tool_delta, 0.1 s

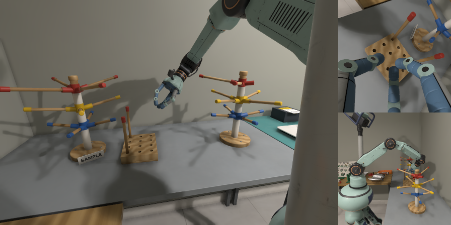R -48 182 642, -59 68 -44, -61 -1 79, 16, tips 0 -28 147, 8 5 147, -9 3 147. Base. Camera 401, -1 33 95, 100 2 0

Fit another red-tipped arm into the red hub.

R500543547479522507501i501500500m500500500 B500500500
